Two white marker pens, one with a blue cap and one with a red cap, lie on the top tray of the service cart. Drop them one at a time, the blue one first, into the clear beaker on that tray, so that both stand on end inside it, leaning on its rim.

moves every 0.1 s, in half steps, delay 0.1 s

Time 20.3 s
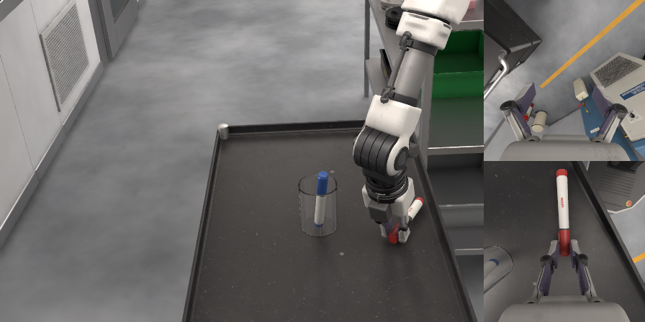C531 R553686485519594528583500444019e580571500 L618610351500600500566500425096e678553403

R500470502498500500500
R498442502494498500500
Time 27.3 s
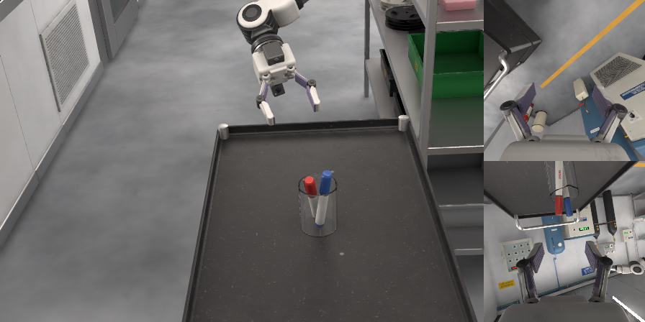C531 R512634516523547415597486519080e571580582 L618609351500600500566500425096e678553403

R500464516
R502480508
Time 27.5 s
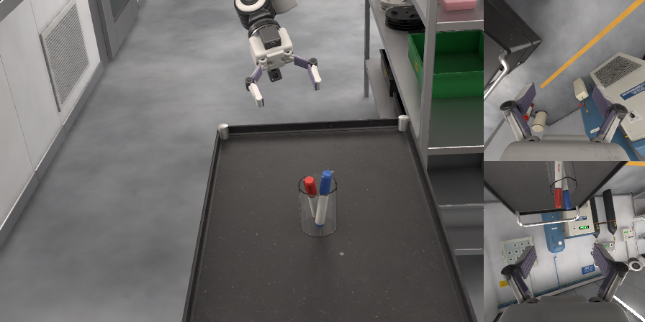C531 R511629518523547415597486519096e572579583 L618609351500600500566500425096e678553403

R504490502
hold
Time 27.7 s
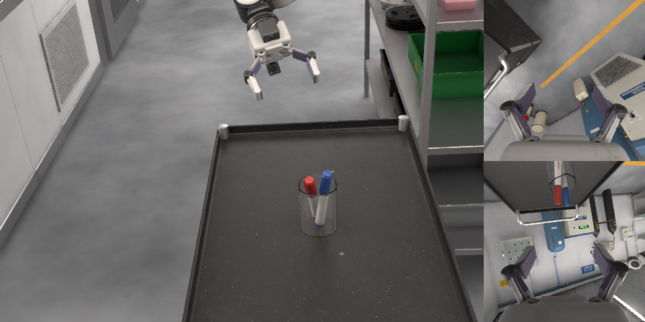C531 R511627519524547415597486519096e572579583 L618610351500600500566500425096e678553403

hold
hold
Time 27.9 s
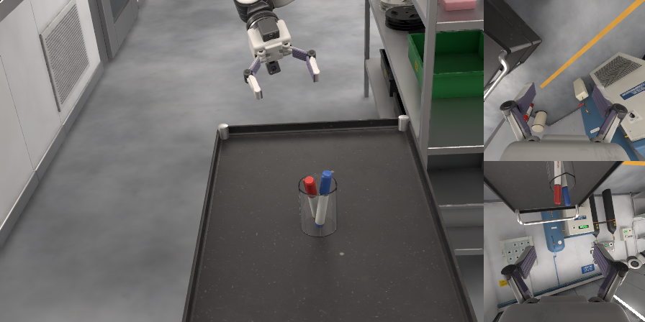C531 R511627519524547415597486519096e572579583 L618610351500600500566500425096e678553403

hold
hold
